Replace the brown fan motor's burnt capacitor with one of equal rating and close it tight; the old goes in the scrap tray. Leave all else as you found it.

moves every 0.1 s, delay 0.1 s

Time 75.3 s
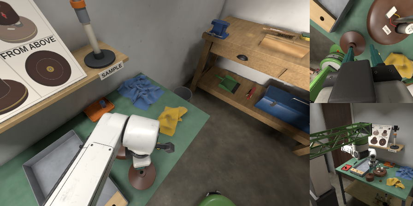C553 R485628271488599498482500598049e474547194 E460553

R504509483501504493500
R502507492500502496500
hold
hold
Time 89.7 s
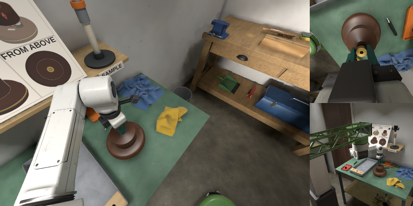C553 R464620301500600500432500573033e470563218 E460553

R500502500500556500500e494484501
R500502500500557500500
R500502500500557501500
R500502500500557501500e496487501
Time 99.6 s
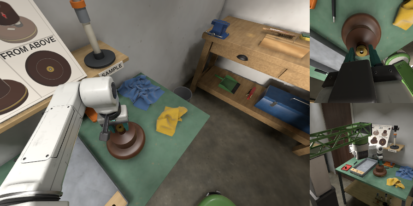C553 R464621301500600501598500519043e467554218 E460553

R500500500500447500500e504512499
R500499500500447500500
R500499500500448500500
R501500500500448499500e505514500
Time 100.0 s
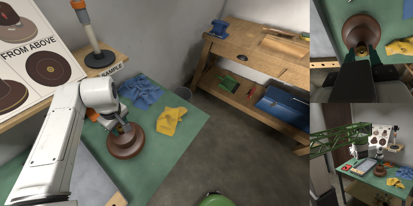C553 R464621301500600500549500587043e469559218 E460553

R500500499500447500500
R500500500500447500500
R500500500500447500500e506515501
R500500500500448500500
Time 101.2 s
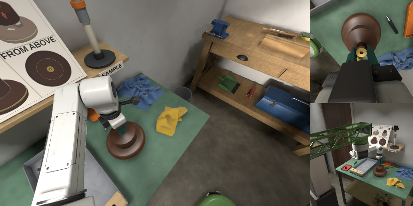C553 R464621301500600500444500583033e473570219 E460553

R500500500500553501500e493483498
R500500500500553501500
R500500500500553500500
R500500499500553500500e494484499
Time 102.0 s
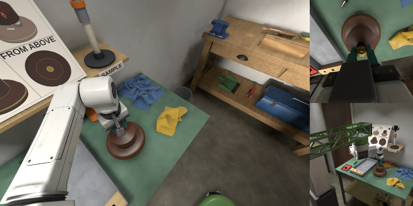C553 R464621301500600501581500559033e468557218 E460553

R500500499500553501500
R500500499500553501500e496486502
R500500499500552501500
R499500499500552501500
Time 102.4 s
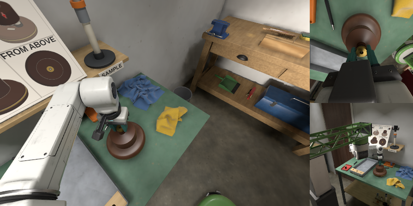C553 R464621301500600501600500496033e466552219 E460553

R499500499500553501500
R499500499500553501500e497488502
R499500499500553501500
R499500499500553501500
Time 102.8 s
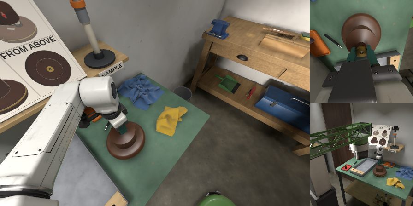C553 R464621301501600500562500421033e465548219 E460553

R499500499500553501500
R499500499500552501500e498489501
R499500499501552501500
R499500499501549501500
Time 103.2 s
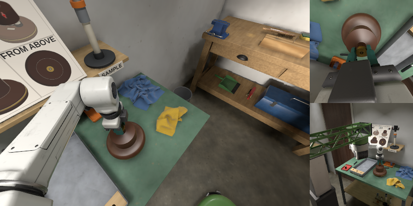C553 R464621301500600500490500400033e465544220 E460553

R499500500500532500500
R499500500500512500500
hold
hold
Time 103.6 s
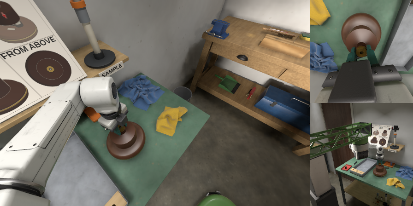C553 R464621301500600500454500411033e464543220 E460553

R499500500500498500514
R499500500500493500510
R499500500500476501500e500500499
R499500500500458501500
R500499500501449500500
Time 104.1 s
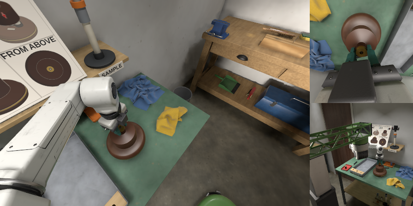C553 R464621301500600500467500405040e464543220 E460553

R500499500501447500500e502509497
R500500499500447500500
R500500500500447500500e502508498
R500500500500447499500
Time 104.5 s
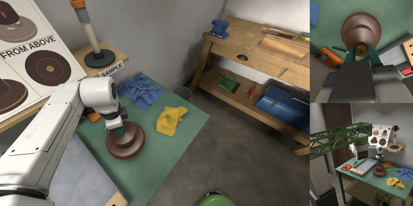C553 R464621301500600500541501409043e465546219 E460553

R501500500500447499500e502508500
R501500500500448500500
R500499500500448500500
R500499500500447500500e503511498
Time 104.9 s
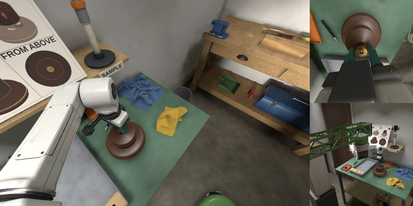C553 R464621301500600501593500463043e466550219 E460553

R500500500500447500500
R500500500500447500500e503510500
R500500500500447499500
R500500500500448500500
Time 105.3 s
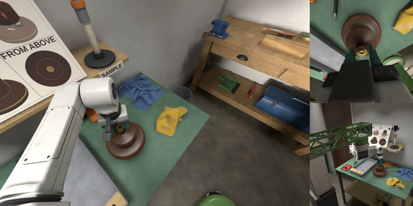C553 R464621301500600501596500529043e467555218 E460553

R501500500500448500500e504513500
R500499500500447500500
R500499500500447499500e504512500
R500500500500447500500
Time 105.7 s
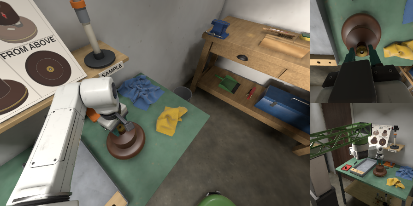C553 R464621301500600500541500591043e469561218 E460553

R500500500500448500500
R501500500500448500500e506515501
R501500500500447500500
R500500500500447500500e507515502
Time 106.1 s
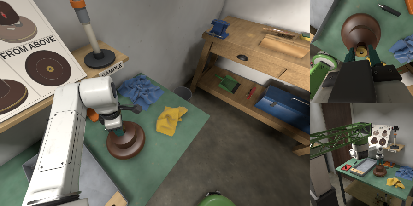C553 R464621301500600500466499594043e472567218 E460553

R500500500500451500472
R500500500500470500500
R501500500500495500500
R500499500500522500500e495490498
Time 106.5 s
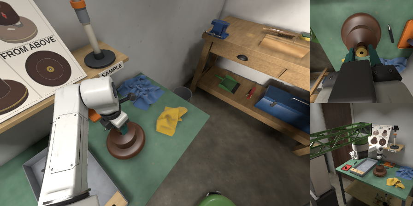C553 R464621301500600500416500555043e474573219 E460553

R500499500500542500500
R500499500500551500500
R500500500500552500500e493483498
R500500500500552500500
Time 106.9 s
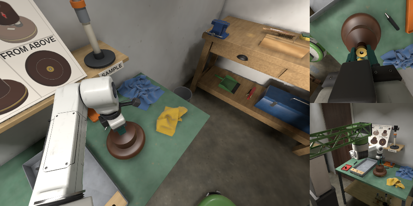C553 R464621301500600500453500588033e472568218 E460553

R500500500500553500500
R500500500500553500500e494485499
R500500499500553501500
R500500499500553501500
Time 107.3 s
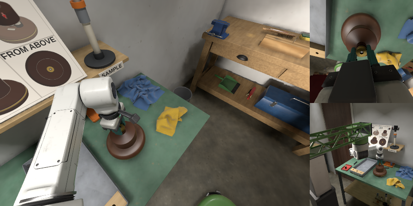C553 R464621301500600500527499596033e470562218 E460553

R500500499500553500500e495485500
R500500499500553500500
R500500499500553500500
R500500499500552501500e496487501
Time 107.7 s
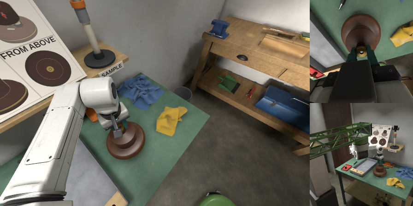C553 R464621301500600501581500559033e468556218 E460553

R500500499500552501500
R500500499499553501500
R499500499499553501500e497488502
R499500499500553501500
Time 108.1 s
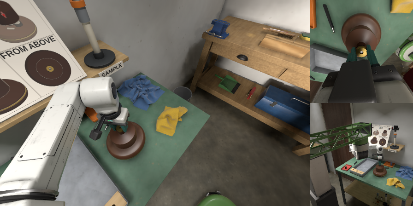C553 R464621301500600501597500477033e466551219 E460553

R499500499500553501500
R499500499500552501500e497488502
R499500499500552501500
R499500499500553501500
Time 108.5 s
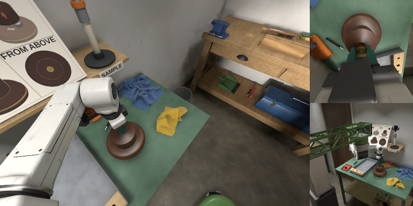C553 R464621301501600500554500416032e465547220 E460553

R499500499500553501500
R499500499500553501500e499492500
R499500499500549501500
R499500500501531501500
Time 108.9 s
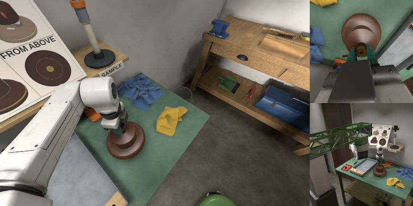C553 R464622301500600500480500402032e464544220 E460553

R499500500501512501500
hold
hold
R499500500500498500514
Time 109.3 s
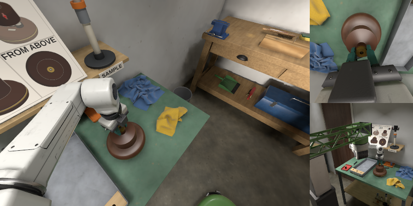C553 R464622301500600500454500411032e464543220 E460553

R499500500500493500511
R499500500500477500500e500501499
R499500500500459500500
R499500500500450500500
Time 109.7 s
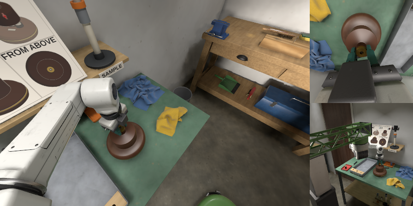C553 R464622301500600500466500406032e464543221 E460553

R500499500501449500500e502508497
R500499499500449500500
R500500500500450500500
R500500501500450500500e501506501
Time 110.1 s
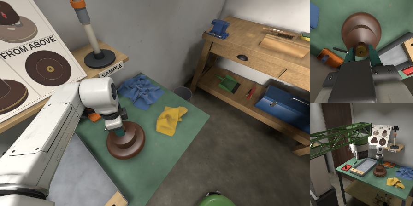C553 R464621301500600500538500407043e465546219 E460553

R501500500500450500500
R501499499500449500500
R500500500500453500472
R500500500500472500500
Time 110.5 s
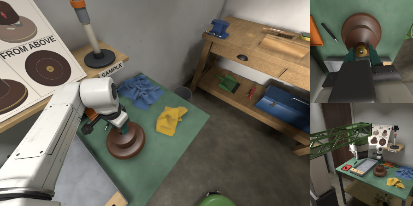C553 R464621301500600501590500456043e466549219 E460553

R500500500500495500500
R500499500500521500500e498492502
R500500500500540500500
R500500500500549500500
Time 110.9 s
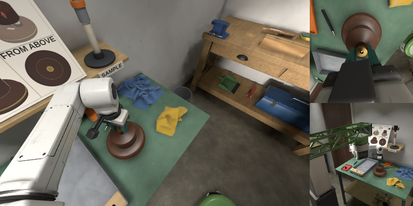C553 R464621301500600501597500474037e466550219 E460553

R500500500500549500500e497489503
R500500500500541501500
R500500500500533501500
R500500500500528501500
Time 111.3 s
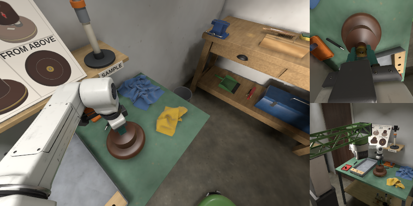C553 R464621301500600501555500416032e465546219 E460553

R500499500500525501500
R500499500500516501500
R500499500500507500500
hold
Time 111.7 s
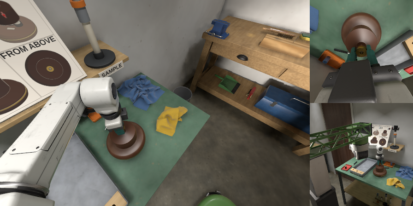C553 R464621301500600500523500403032e465545220 E460553

hold
hold
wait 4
R500498499500509500500
R500498499500518500500
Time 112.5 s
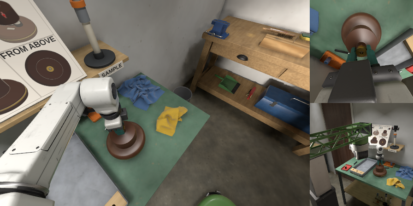C553 R464621301500600500521500402032e465545220 E460553

R500498499500523500500
R500498500500522500500e499494500
R500498500500514500500
hold
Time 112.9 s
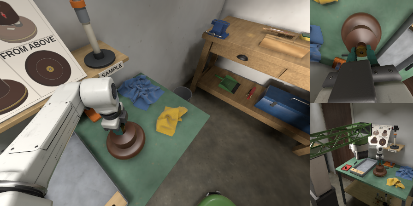C553 R464622301500600500491500400032e465544220 E460553

hold
R500498499500510500500
R500498499500519501500
R500498499500523501500
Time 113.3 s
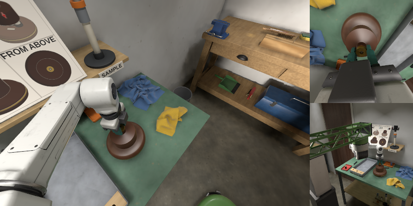C553 R464622301500600500480500402032e464544220 E460553

R500498499500522500500
R500498499500514500500e501503498
hold
R500498499500501500500
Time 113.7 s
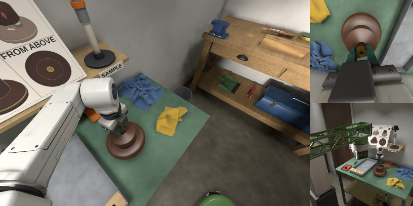C553 R464622301500600500456500410032e465544220 E460553

hold
hold
R500498499500498500514
R500498499500494500511
R500498499500480500500
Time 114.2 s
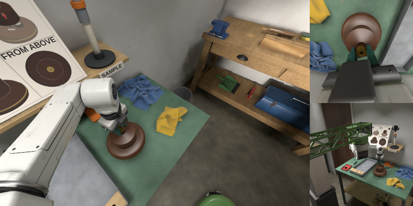C553 R464622301500600500457500410032e465544220 E460553

R500499500500465500500
R500500500500457500500e501506499
R500500500500455500500
R501500500500456500500
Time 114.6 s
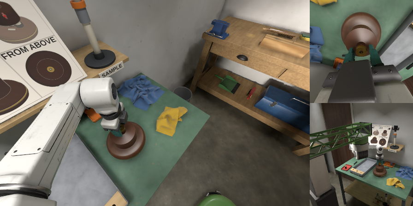C553 R464621301500600500498500400043e465546219 E460553

R501500500500459500472e501505500
R500500500500475500500
R500499500500496500500
R500500500500518500500
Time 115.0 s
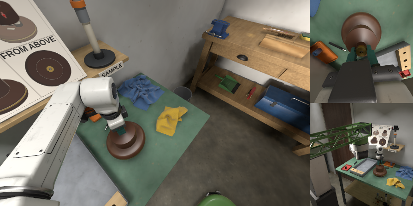C553 R464621301500600500550500413033e465548219 E460553

R500500500500531500500
R500499500500524500500
R500499500500510500500
hold
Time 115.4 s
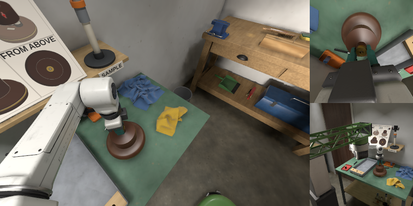C553 R464621301500600500522500402033e465547219 E460553

hold
R500499500500509500500
R500499500500519500500
R500499500500523500500
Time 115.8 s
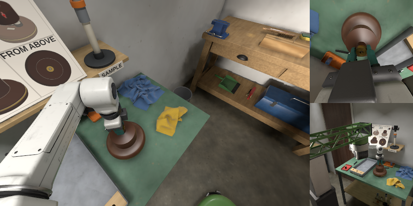C553 R464621301500600500516500401033e465547219 E460553

R500499499500522500500e499494500
R500499499500514500500
hold
hold
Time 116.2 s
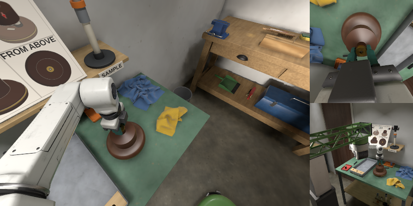C553 R464621301500600500487500401033e465546220 E460553

R501499499500509500500
R501499499500519500500
R500499499500523500500
R500499499500522500500
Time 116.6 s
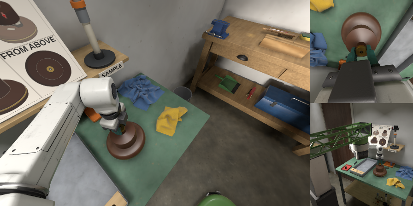C553 R464621301500600501473500404033e465545220 E460553

R500499499500514500500
hold
hold
R500499499500498500514
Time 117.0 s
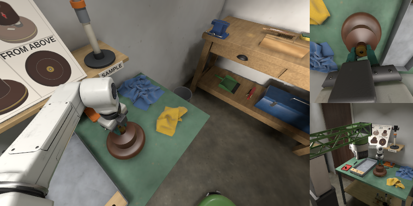C553 R464621301500600501454500411033e465545220 E460553

R500499499500494500510e499496500
R500499499500479500500
R500499499500464500500
R500499499500456500500
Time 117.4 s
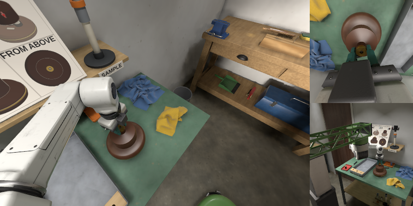C553 R464621301500600501466501406033e465544220 E460553

R501500500500455500500
R501500500500456500500e501505501
R501500500500459500472
R500499500500475500500
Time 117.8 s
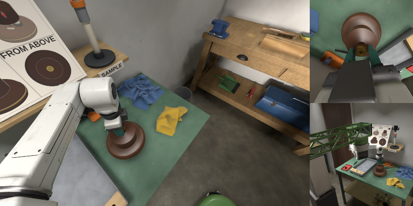C553 R464621301500600501529501404043e465547219 E460553

R500500500500496500500
R500500500500518500500
R500500500500531500500
R500500500500524500500
